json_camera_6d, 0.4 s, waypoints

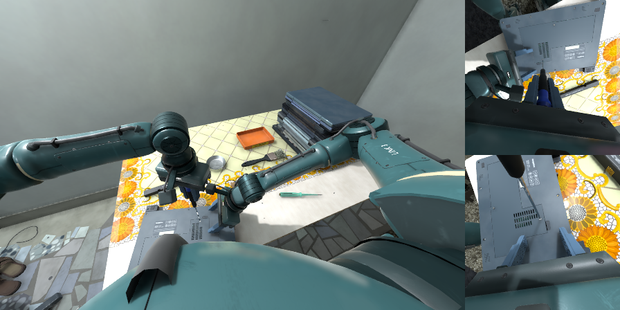R -69 217 537, -57 61 54, -10 -71 70, 66. L -111 109 430, 0 71 71, -96 -19 19, 17. Base. Head -20 45. Camera 572, 0 -71 -71
{"right": {"position": [-0.069, 0.217, 0.537], "rotation": [-0.813, -0.347, -0.468, -0.100, -0.709, 0.698], "gripper": 0.066}, "left": {"position": [-0.111, 0.109, 0.430], "rotation": [-0.269, 0.681, -0.681, -0.963, -0.191, 0.189], "gripper": 0.017}, "base": [0.000, 0.000, 0.000], "head": [-0.351, 0.784]}

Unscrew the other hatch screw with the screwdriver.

{"right": {"position": [-0.069, 0.219, 0.539], "rotation": [-0.814, -0.343, -0.468, -0.099, -0.713, 0.695], "gripper": 0.066}, "left": {"position": [-0.114, 0.112, 0.431], "rotation": [0.669, 0.526, -0.525, -0.743, 0.471, -0.475], "gripper": 0.000}, "base": [0.000, 0.000, 0.000], "head": [-0.351, 0.784]}
